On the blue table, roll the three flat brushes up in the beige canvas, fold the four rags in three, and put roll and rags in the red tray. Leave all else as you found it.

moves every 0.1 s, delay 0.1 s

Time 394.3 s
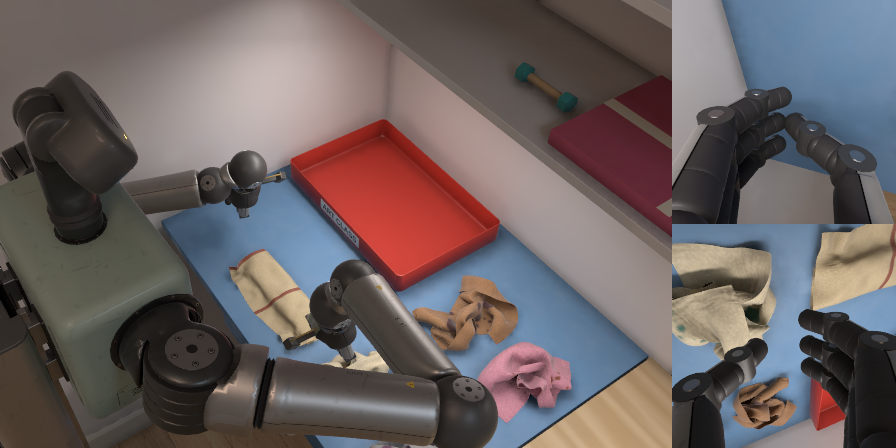C547 R504800463502593538447469579026t500477645i523520647m500521647r477521647e544720375 L447808565478585548529553420000t500509645i523497646m500494647r477496646e372774524

L484498524505484500500
L487498519504488500500
L491498513503492500500
L496498506501496500500
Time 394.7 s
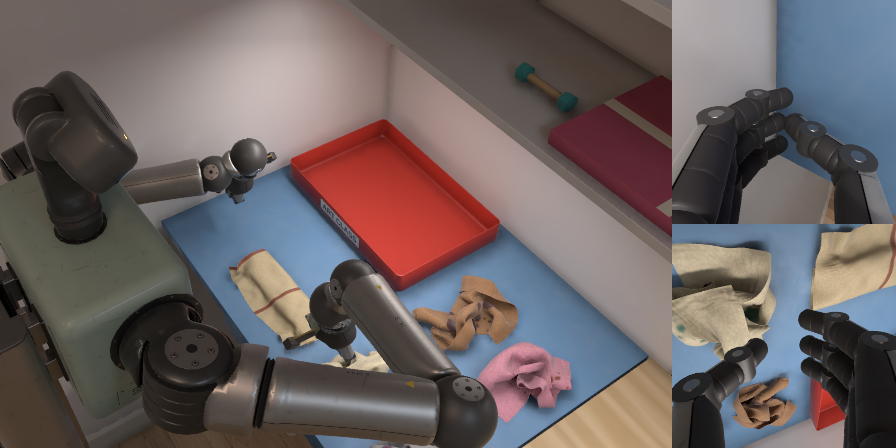C547 R504800463502593538447469579026t500477645i523520647m500521647r477521647e544720376 L441808575469582548545557431000t500509645i523497646m500494647r477498646e372771527

L499499500
hold
hold
hold
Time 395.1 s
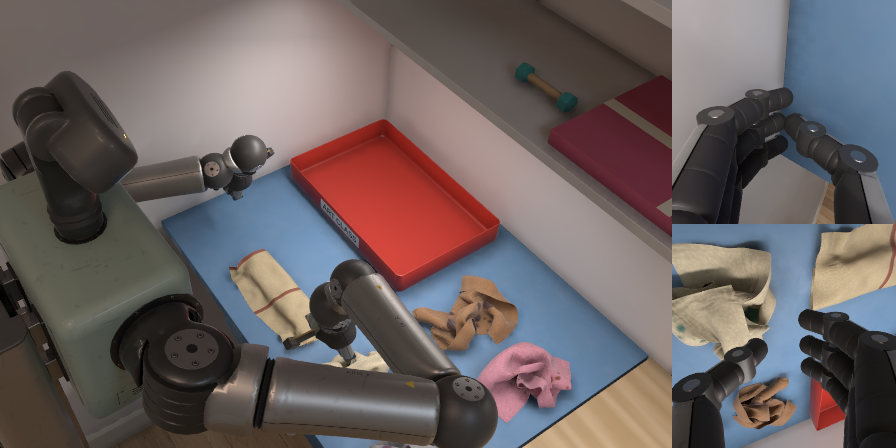C547 R504800463502593538447469579026t500477645i523520647m500521647r477521647e544720376 L440808575468582547546557432000t500509645i523497646m500494647r477498646e372771528

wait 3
R499499501499497499500t500498500i500503500m500502500r500502500 L501499495500497498500t500498499m500503499r500499500
R498500503498494498500t500495500i500506500m500506500r500505500 L503500492500494495500t500507501i500489502m500493501r500489502
R497500505498490497500t500491500i500509500m500509500r500509500 L505502489499492492500t500523501i500479502m500478501r500476502
R496501507497488496500t500489500i500511500m500511500r500511500 L506502486498490489500t500530501i500468501m500473500r500472501
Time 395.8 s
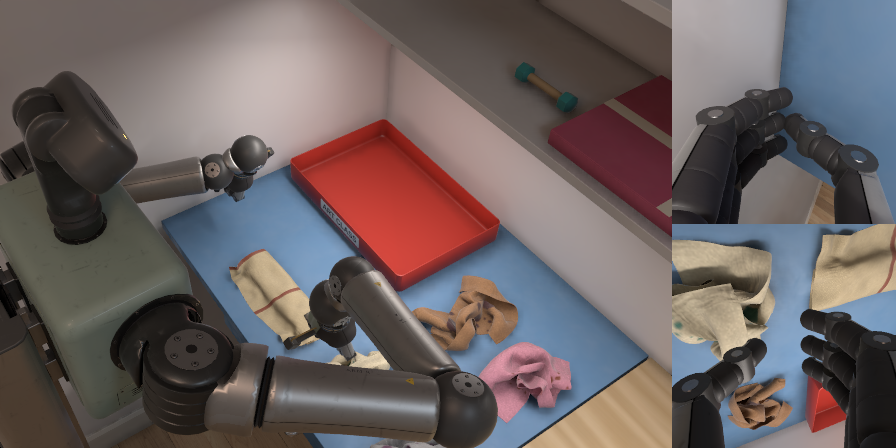C547 R504800464501593536442471576032t500474645i523524647m500524647r477524647e544719379 L442808573469584545553555435003t500512645i523492647m500491647r477492647e373772526

R496501509496486495500t500488500i500511500m500511500r500511500 L506502484498489488500t500527500i500476500m500472499r500472499
R496501509496486495500t500488500i500511500m500512500r500511500 L506503485498489488500t500517499i500481499
R495502508497487496500t500488500i500512500m500512500r500512500 L506503486498489488500
R495502508497486496500t500489500i500510500m500510500r500510500 L506502486498489488500
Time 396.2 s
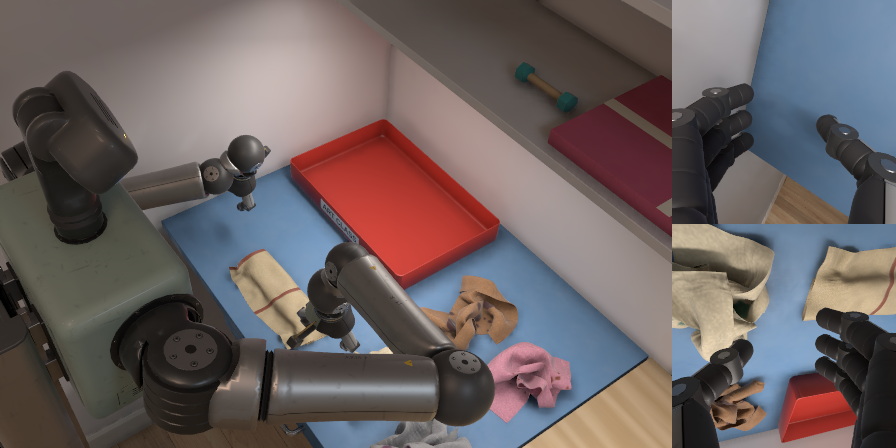C547 R502801468501595531426480564058t500462645i523537647m500538647r477537647e544718388 L445810567478590538571541443061t500540646i523463647m500462647r477462647e373776521

R496502508496486495500r500507500 L505502486499489489500
R496502509496486495500 L505502487499489489500r500499500
R495503510497486496500 L505503487497488489500
R496503510497485497500i500501500 L504503487496488490500
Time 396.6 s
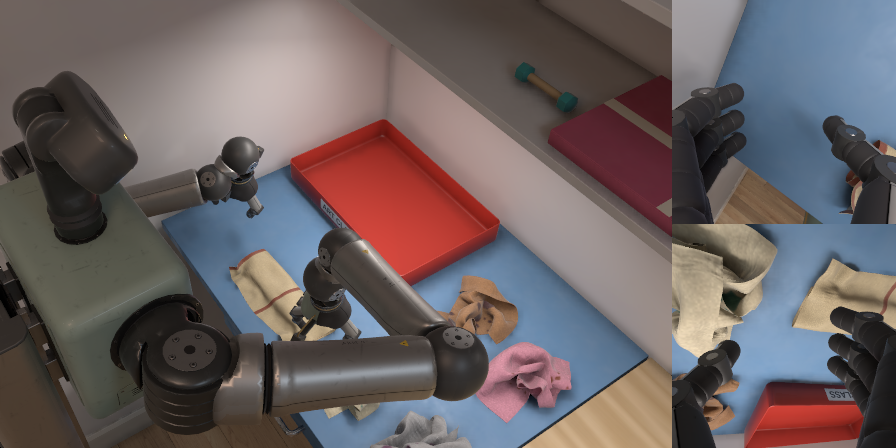C547 R501803472501596526413488547074t500453645i523545647m500545647r477546647e542717397 L448811562488594533586526456065t500542645i523460647m500459647r477460647e373779516

R496503510497485497500e496495520 L505502488496488492500
R496503511497485497500 L505503488495487493500
R496504511497484497500 L504503488495487492500
R496505511497484497500 L503503489495487492500
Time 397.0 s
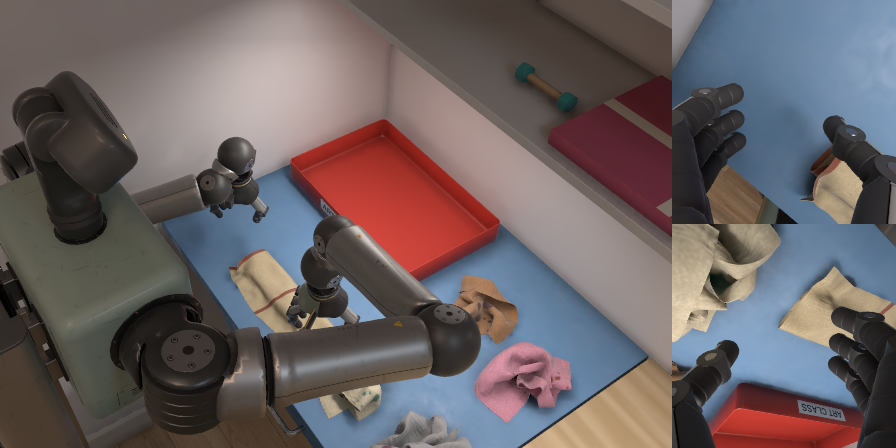C547 R499804477500598522404495526075t500453645i523546647m500545647r477546647e540716405 L450813557495597524595512473065t500542645i523460647m500459647r477460647e375782511

R495506511497485497500 L503503489495487492500
R495506510497485497500 L504502489495487492500
R495506510497484497500 L504502489495488492500
R495505510497484497500 L503502490495488493500
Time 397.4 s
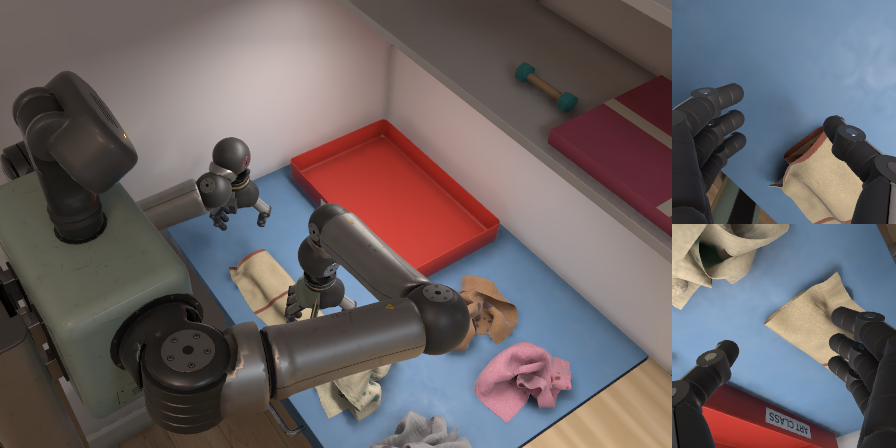C547 R497807482500599517400500503075t500453645i523546647m500545647r477546647e537716414 L452814552503599517600498491065t500542645i523460647m500459647r477460647e377785505

R495505510497485498500 L503502491496489495500
R495506510496485498500 L504502491497491497500
R495507509496484499500 L504501491497492498500
R495507509496484499500 L503501491497493499500
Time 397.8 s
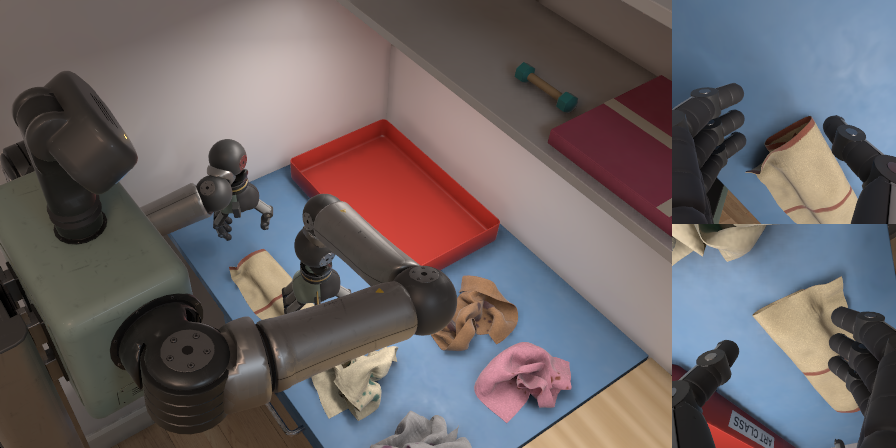C547 R495810487500599511402502479075t500453645i523546647m500545647r477546647e533716422 L454816548508599512599491507065t500542645i523460647m500459647r477460647e379786502

R495507509497485499500 L503501491498493500500
R494507509496485499500 L504501491498493500500
R494507508496484499500 L503501492497493499500
R494507508496485499500 L503501493497494499500
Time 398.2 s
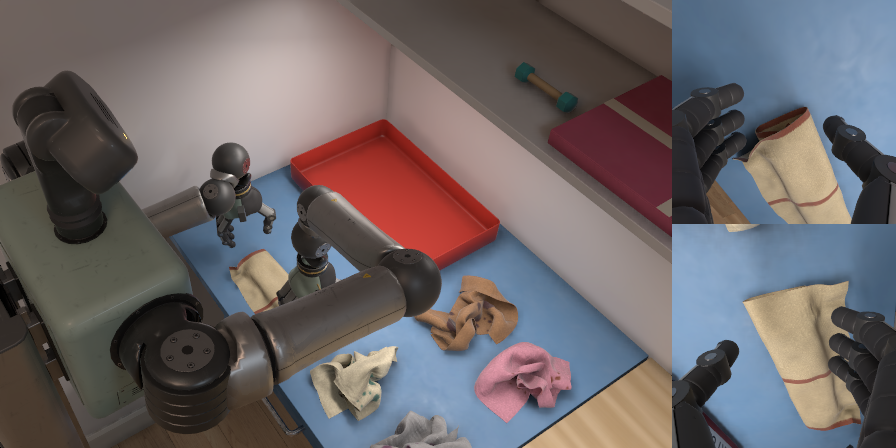C547 R492814491499600505410501456075t500453645i523546647m500545647r477546647e528716430 L456816545508599508598491518065t500542645i523460647m500459647r477460647e380786502

R495506506497488500500 L502500494498495500500
R497504504498491500500 L501499495499496500500
R499502501 L501499497
R499500499
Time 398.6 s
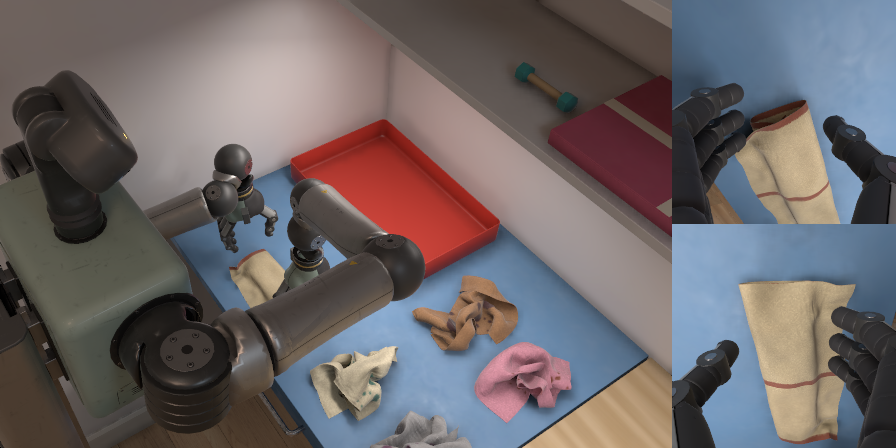C547 R491816494499600500419500442075t500453645i523546647m500545647r477546647e524716435 L457817543508599506596491526065t500542645i523460647m500459647r477460647e380786502

hold
hold
R500499499
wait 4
R500499498
hold
R500499498
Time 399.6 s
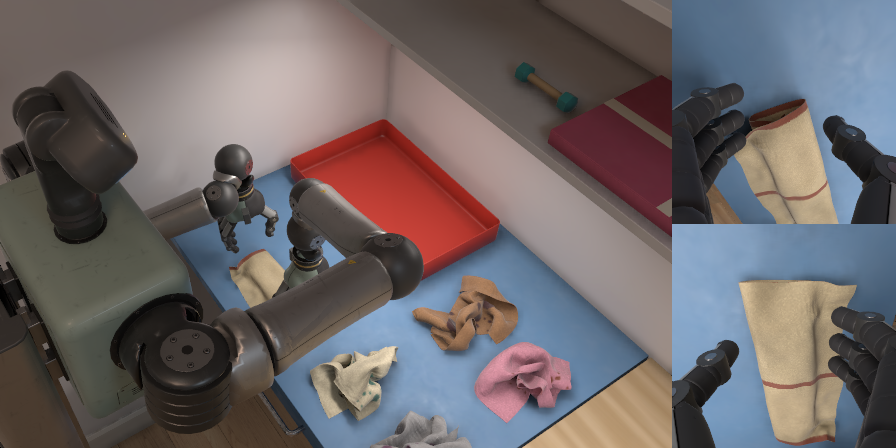C547 R491816493500600500419500442075t500453645i523546647m500545647r477546647e524716435 L457817543508599506596491526065t500542645i523460647m500459647r477460647e380786502

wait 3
R499501500
R498502502
R498503503
R498503502
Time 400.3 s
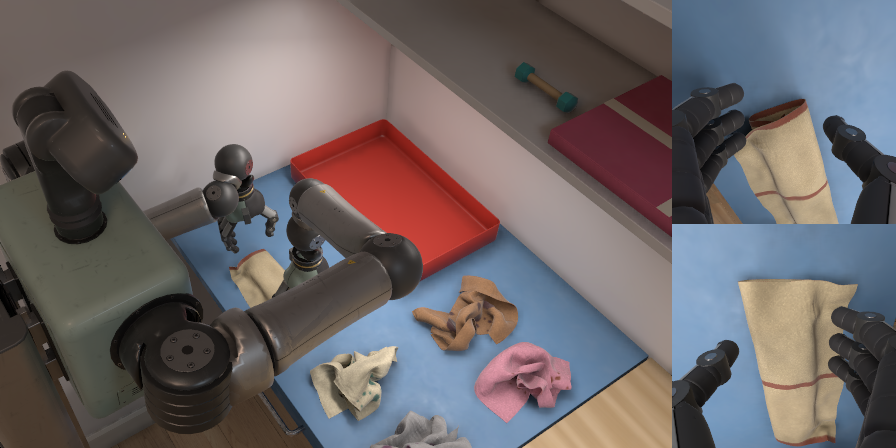C547 R490817494500600500419500442075t500453645i523546647m500545647r477546647e523717436 L457817543508599506596491526065t500542645i523460647m500459647r477460647e380786502

R497503502
R497503502
R498504502
R498504502
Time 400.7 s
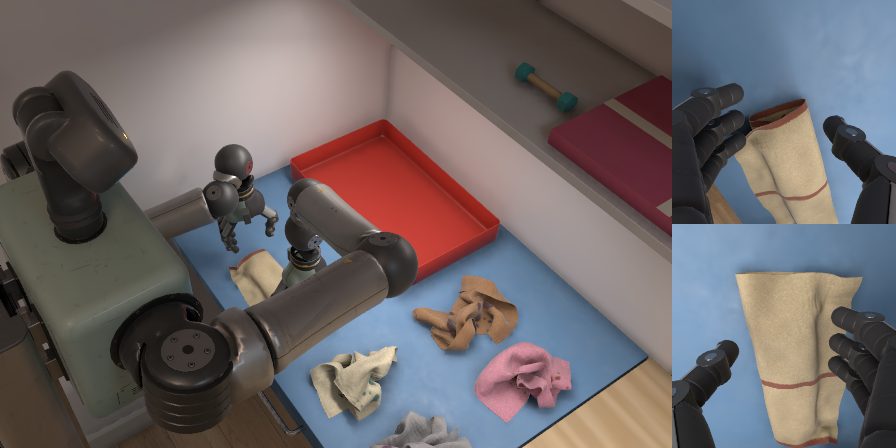C547 R489819496500600500419500442075t500453645i523546647m500545647r477546647e522718437 L457817543508599506596491526065t500542645i523460647m500459647r477460647e380786502

R498503503
R498503503
R498503502
R497503502
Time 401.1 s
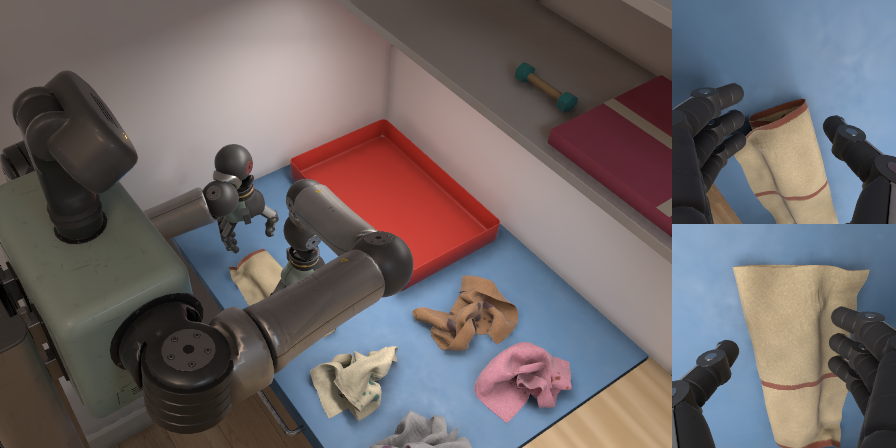C547 R489821497500600500419500442075t500453645i523546647m500545647r477546647e520719438 L457817543508599506596491526065t500542645i523460647m500459647r477460647e380786502

R498504501e496498505
R499504500e497501503
R500504499e498502502
R499505499e497503503
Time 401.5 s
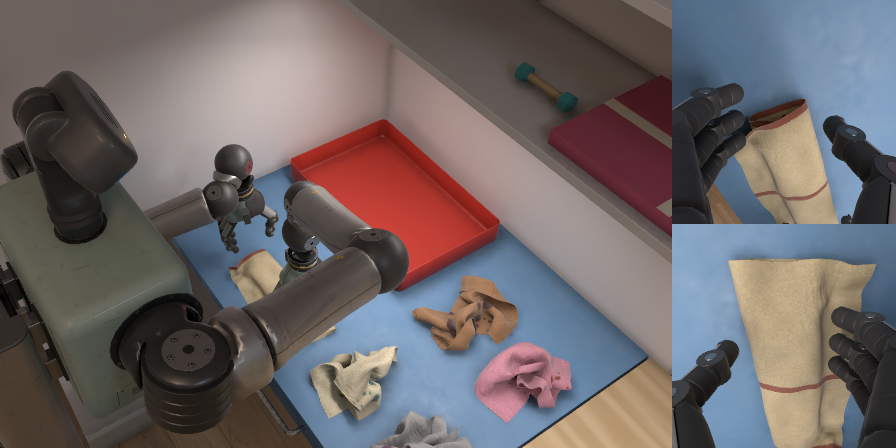C547 R488823498500600500419500442075t500453645i523546647m500545647r477546647e519719440 L457817543508599506596491526065t500542645i523460647m500459647r477460647e380786502

R499505500e497504502
R499505499
R500505499
R500505499
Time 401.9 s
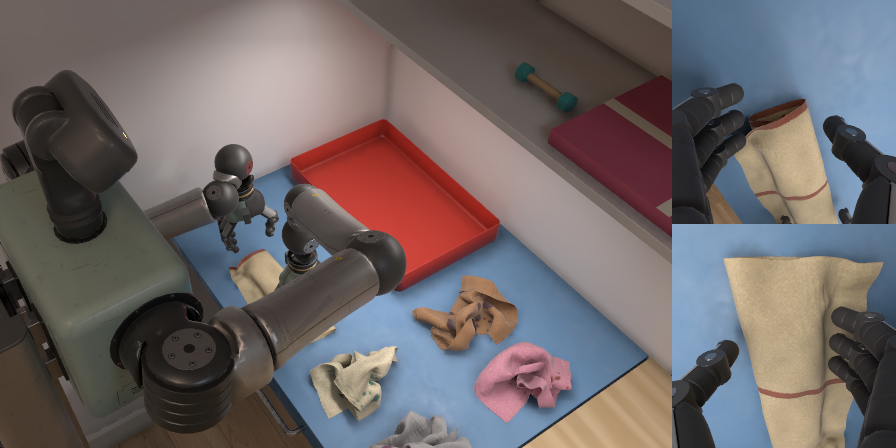C547 R488825499500600500419500442075t500453645i523546647m500545647r477546647e518721440 L457817543508599506596491526065t500542645i523460647m500459647r477460647e380786502

R499505499
R499505499
R500504499
R500503499
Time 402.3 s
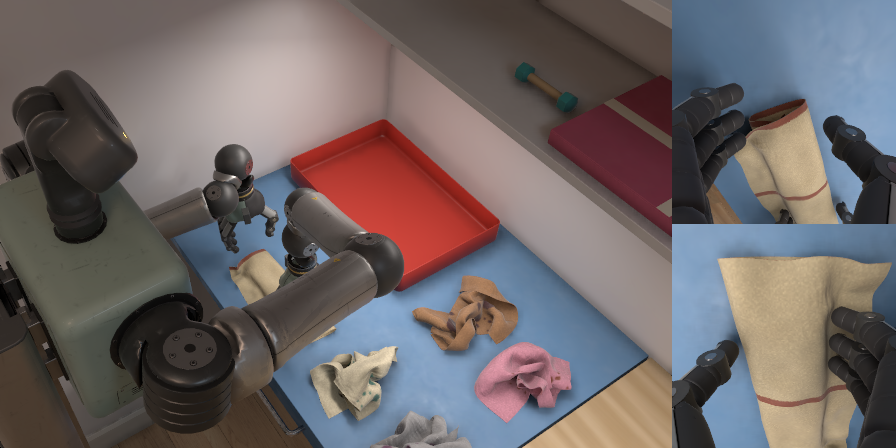C547 R488828499500600500419500442075t500453645i523546647m500545647r477546647e517722440 L457817543508599506596491526065t500542645i523460647m500459647r477460647e380786502

hold
R500500498
hold
hold
hold
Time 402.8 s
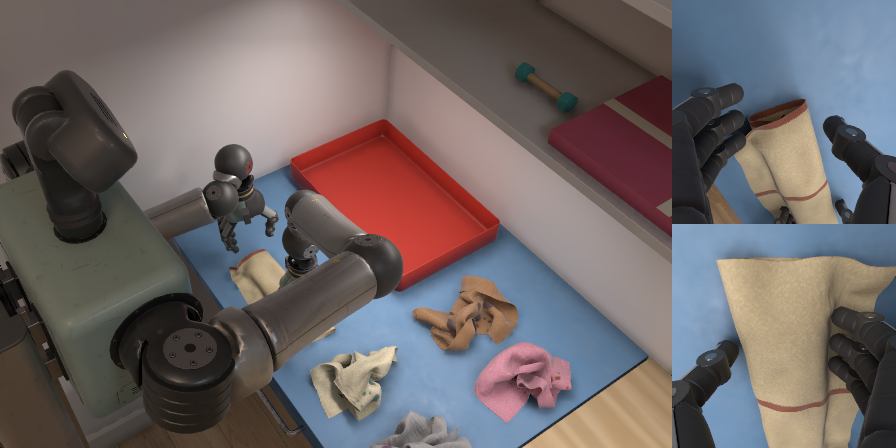C547 R488829499500600500419500442075t500453645i523546647m500545647r477546647e517723440 L457817543508599506596491526065t500542645i523460647m500459647r477460647e380786502

Rt500503500i500497500m500497500r500497500
Rt500507500i500493500m500493500r500493500
Rt500510500i500490500m500490500r500490500
Rt500511500i500488500m500489500r500489500
R500500499t500511500i500488500m500488500r500489500
R500501499t500512500i500488500m500488500r500488500
